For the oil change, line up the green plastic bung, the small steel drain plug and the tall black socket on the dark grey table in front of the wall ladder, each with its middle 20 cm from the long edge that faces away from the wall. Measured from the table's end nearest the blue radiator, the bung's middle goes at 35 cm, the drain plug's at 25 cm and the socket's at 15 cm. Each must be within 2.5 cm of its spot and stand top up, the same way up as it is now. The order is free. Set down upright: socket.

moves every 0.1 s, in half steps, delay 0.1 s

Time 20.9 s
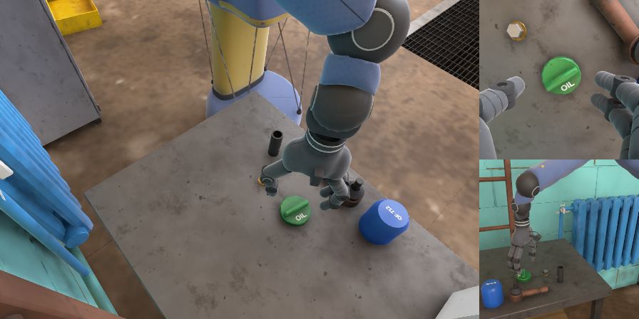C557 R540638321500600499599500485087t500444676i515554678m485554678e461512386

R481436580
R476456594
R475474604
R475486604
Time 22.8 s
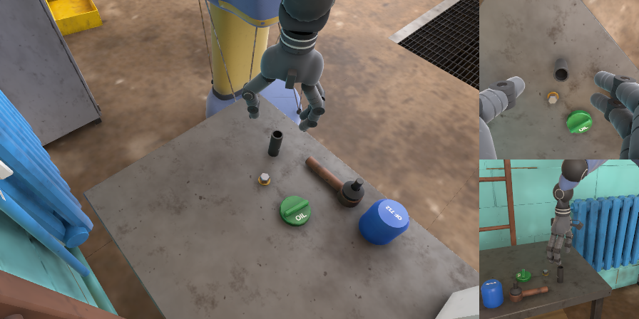C557 R531625359500600500599500485087t500444676i515554678m485554678e435509402

R502526502t500512500i500487500m500488500
R502548502t500512500m500488500
R502562502t500512500i500488500m500488500
R500560502t500503500i500499500m500499500
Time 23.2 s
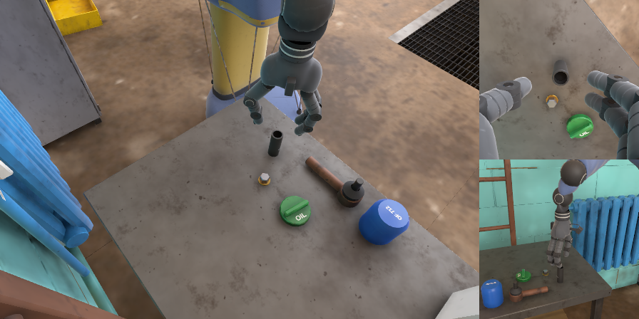C557 R531631359499600500599501485067t500455676i515543678m485544678e436511399

R500550502t500504500i500497500m500497500
R500534504t500503500i500497500m500497500
R502524504t500505500m500495500
Rt500505500i500496500m500495500
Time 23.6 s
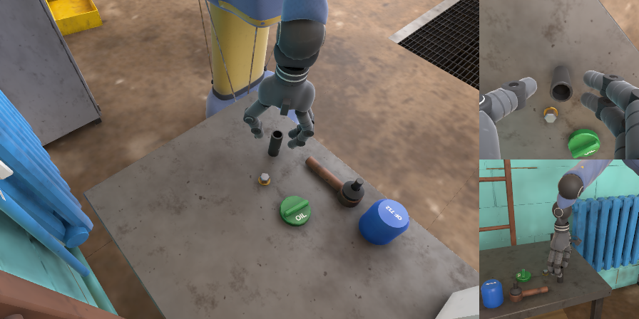C557 R531643359499600500599501485056t500461677i515539678m485539678e437516395

R500500502t500501500i500500501m500499500
Rt500506499i500495500m500495499
Rt500501500i500497500m500498500
Rt500504499m500497499
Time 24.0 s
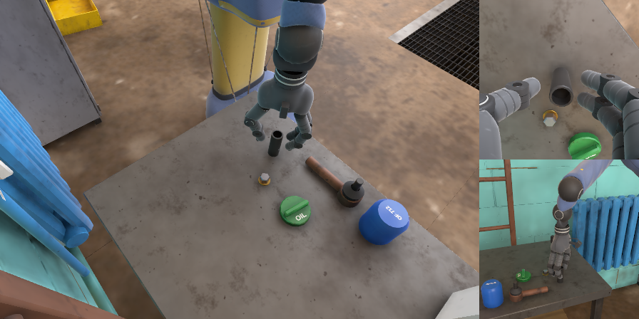C557 R531645359500600500599500485048t500465676i515536678m485535678e437517395

Rt500506500i500494500m500494500
Rt500511500i500488500m500489500
Rt500511501i500488500m500489501
Rt500510500i500488500m500489500
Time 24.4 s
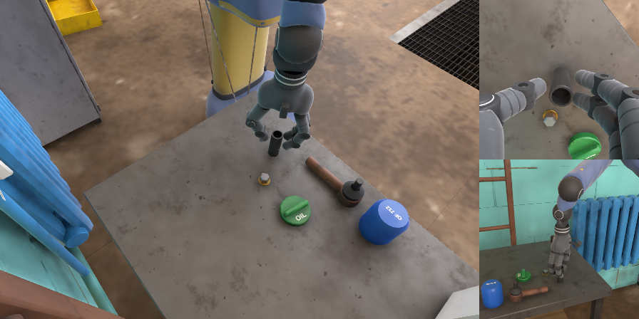C557 R531645359500600500599500485030t500474676i515526678m485526678e437517395

Rt500502499i500498499m500498499
Rt500507497i500495498m500495498
Rt500511496i500493497m500492497
R502494502t500512496i500492497m500491497
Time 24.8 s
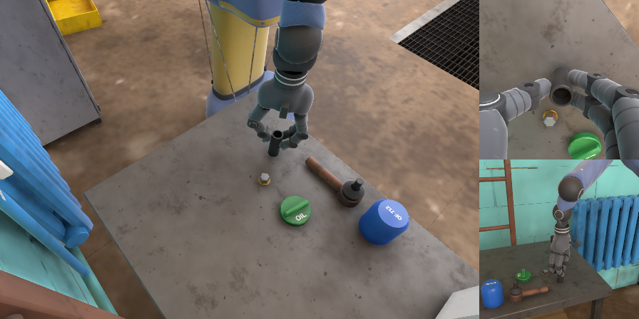C557 R531645359500600500599500485018t500480676i515519677m485522678e437517395

R502482502t500508497i500493498m500492498
R500470502t500505498i500495498m500494498
R500460502
R500460502t500506498i500494498
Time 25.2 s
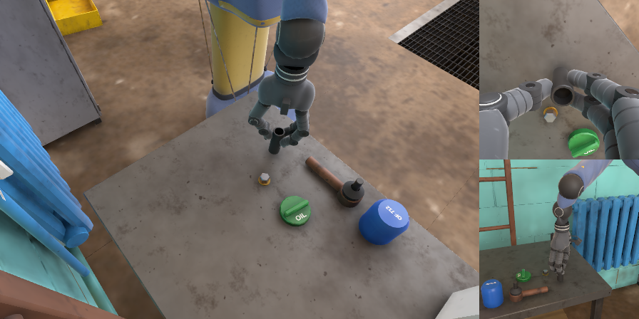C557 R531641359500600500599500485016t500481675i515519677m485521677e436516396

R502474502t500508497m500493498
Rt500509497i500493498m500492498
Rt500510497i500492498
hold
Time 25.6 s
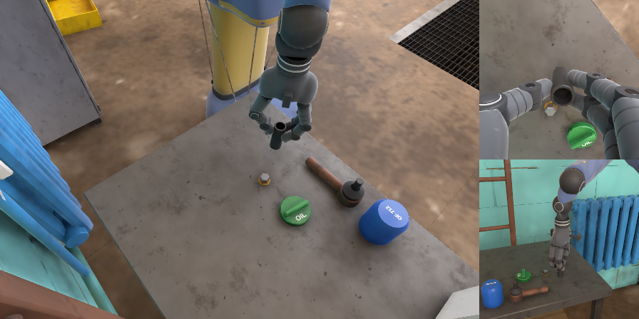C557 R531637359500600500599500485016t500481676i515519677m485520678e436513397

R498494504m500492497
R488492501
R472490499
R446492494e451522521
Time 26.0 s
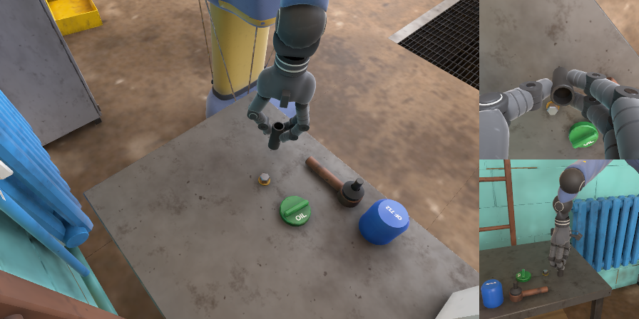C557 R529637359500600500599500485016t500481676i515519677m485520678e435514398

R427494490e446506536
R415502489e443508540
R419510489e442524532
R444524494e460534512
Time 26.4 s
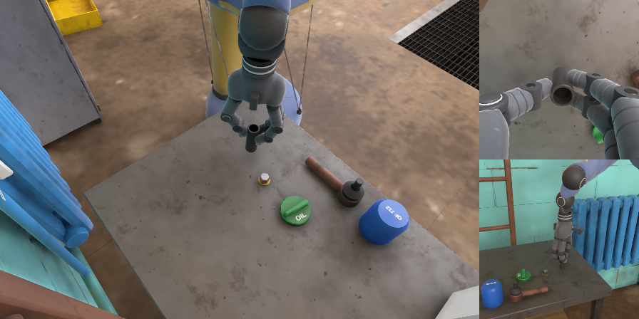C557 R514637357500600500599500485016t500481676i515518677m485520678e424516405

R470530497e482526498
R490530501e497520490
R498520504e499516490
R502508504e499510494
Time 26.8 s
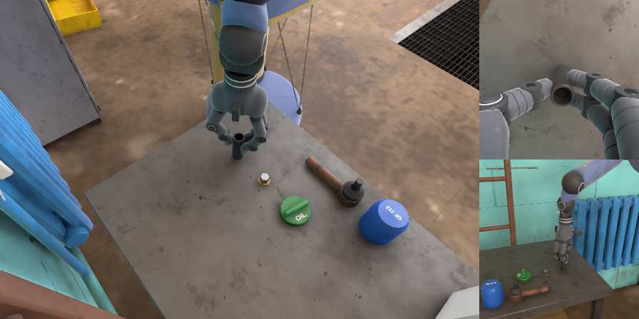C557 R508644355500600500599500485016t500481676i515518677m485520678e418522406

Re498506498
R500496502
hold
hold
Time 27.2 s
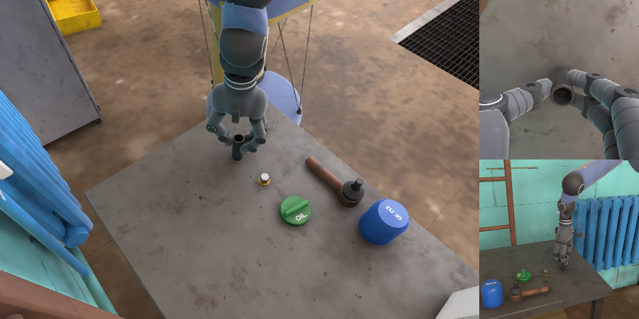C557 R507645356500600500599500485016t500481676i515518677m485520677e418522406

Rt500510496i500491497
R502498504t500505498i500496498m500496499
Rt500500501i500500501m500499500
Rt500498500i500502500m500502500
R500498502t500497500i500503500m500503500
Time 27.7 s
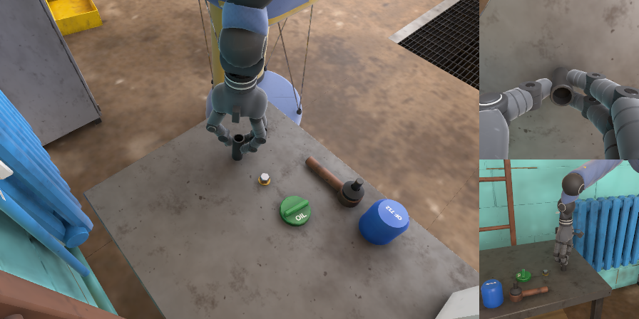C557 R508644356500600500599500485018t500480677i515519678m485520678e418522406

Rt500497500i500504500m500504500
Rt500491500i500509500m500509500
Rt500488500i500512500m500511500
Rm500508500
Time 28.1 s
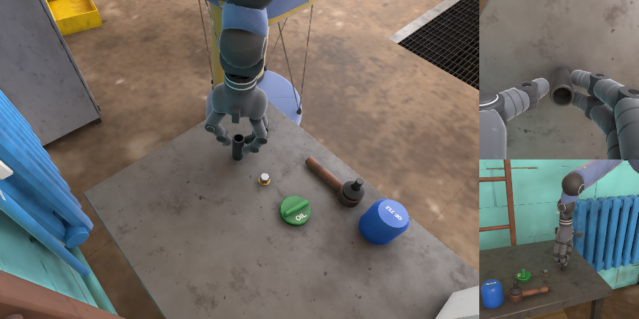C557 R508645356500600500599500485030t500474677i515525678m485527678e418522406

hold
hold
R500488502
R500476502
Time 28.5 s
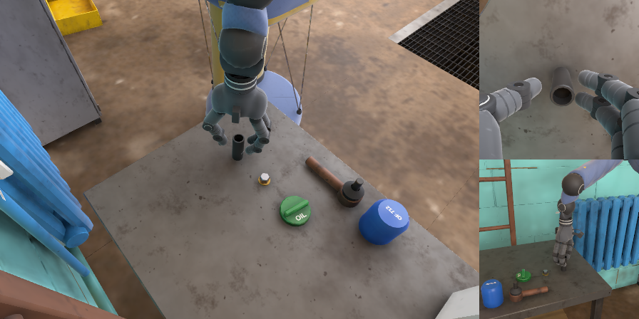C557 R508645356500600500599500485045t500466676i515533678m485533678e418522406

R502454502
R502430502e503458525
R501414506e516420542
R500410514e515420548
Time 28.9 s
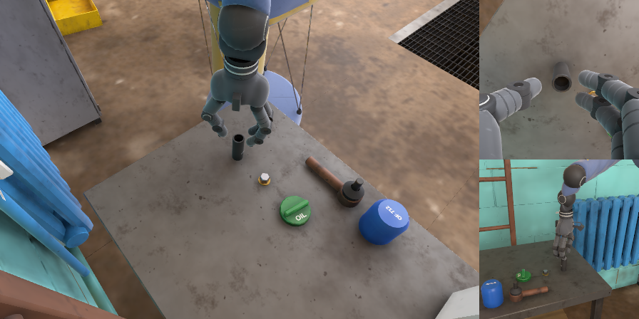C557 R508634356500600499599500485045t500466676i515533678m485533678e419517409

R499410524e503442547
R500414540e489462547
R498422556e486460553
R499434568e497442566
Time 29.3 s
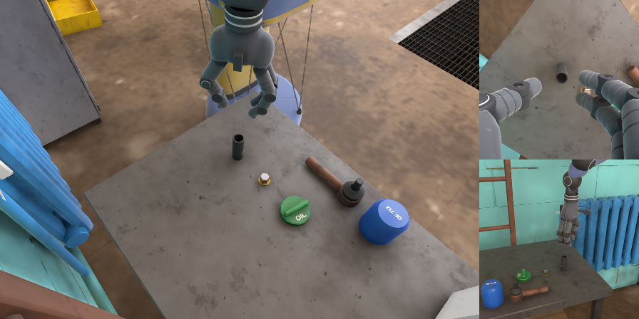C557 R507616362500600499599500485045t500466676i515533678m485533678e420503420

R499450568e497448562
R500466556e491474541
R500482536e488496521
R498494516e493504505
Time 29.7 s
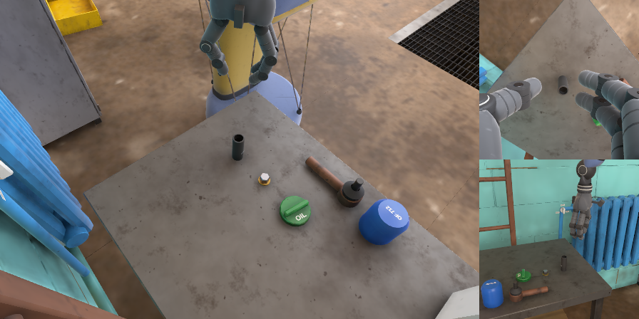C557 R507606375500600499599500485045t500466676i515533678m485533678e418493433

R499498506e496504500
hold
hold
hold
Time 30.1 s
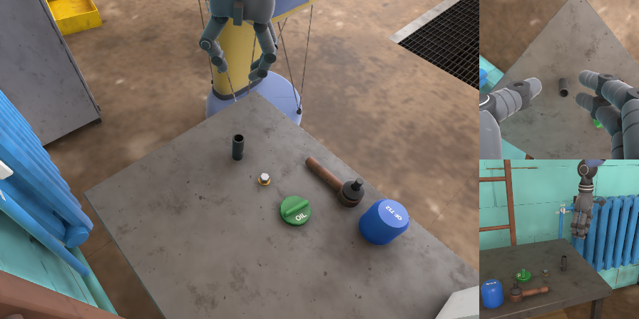C557 R507606375500600500599500485045t500466676i515533678m485533678e418492434

hold
hold
hold
hold
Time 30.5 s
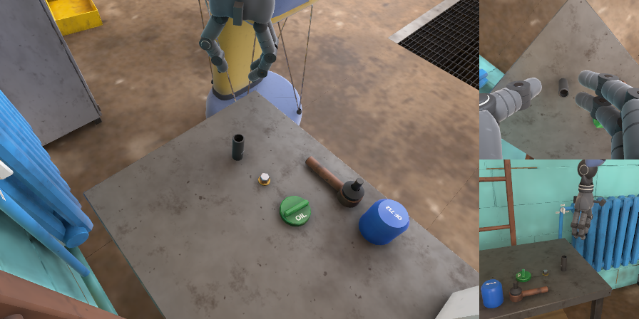C557 R507606375500600500599500485045t500466676i515533678m485533678e418492434

hold
hold
hold
hold
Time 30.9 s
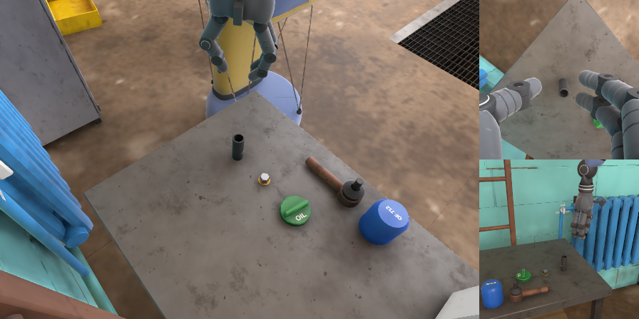C557 R507606375500600500599500485045t500466676i515533678m485533678e418492434

done
